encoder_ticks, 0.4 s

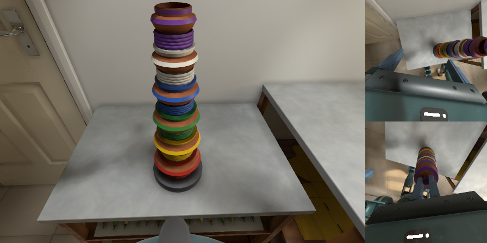R joints 138 2 -99 52 -47 111 -154, 430 0 484, 3 2 -100, 50 -87 0, 15. L joints 131 45 -81 94 111 -103 34, 429 191 476, 39 -16 -91, -38 -92 0, 110. Torso joints 258. Base. Camera 113 -3 492, 74 -3 -67, -4 -100 0
3622,2070,918,2645,1515,3311,291,15,3543,2560,1131,3116,3310,871,2435,110,258,0,0,2048

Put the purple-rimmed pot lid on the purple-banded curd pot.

3608,2094,918,2709,1509,3275,316,0,3543,2560,1131,3116,3310,871,2435,110,258,0,0,2048
